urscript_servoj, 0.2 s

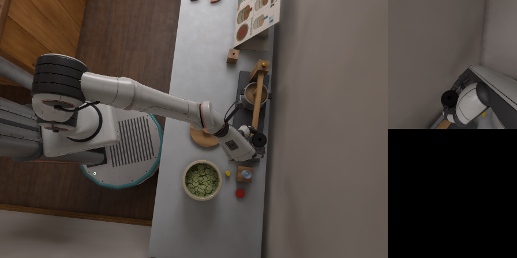R joints 14 23 112 80 -25 5, 742 -228 265, 66 9 -74, 15 -99 1, 32, tips 21 30 176, 22 101 178, 9 64 89, -14 61 80, -31 59 72. Torso joints 586. Base. Camera 465 -282 1209, 4 16 -99, 98 -20 1
servoj([0.2526, 0.3942, 1.9621, 1.3913, -0.4291, 0.0957])
rq_move(196)
set_thumb([0.021, 0.030, 0.176])
set_index([0.022, 0.101, 0.178])
set_middle([0.009, 0.064, 0.089])
set_ring([-0.014, 0.061, 0.080])
set_little([-0.031, 0.059, 0.072])
set_torso([0.586])
set_base([0.000, 0.000, 0.0000])

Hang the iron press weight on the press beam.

servoj([0.2528, 0.4001, 1.9671, 1.3631, -0.4329, 0.1281])
rq_move(224)
set_thumb([0.026, 0.062, 0.168])
set_index([0.026, 0.071, 0.169])
set_little([-0.030, 0.059, 0.073])
set_base([0.000, 0.000, 0.0002])
